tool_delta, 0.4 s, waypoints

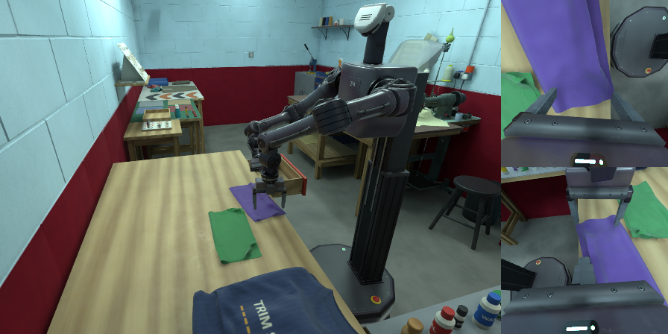R 74 600 1119, 23 64 -73, -96 2 -28, 0. L 76 627 973, 1 100 0, 100 -1 7, 105. Base. Camera 1463, 0 42 91, 100 0 0

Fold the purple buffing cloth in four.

R499500499500499500504 L500498500500500498496 B500500500
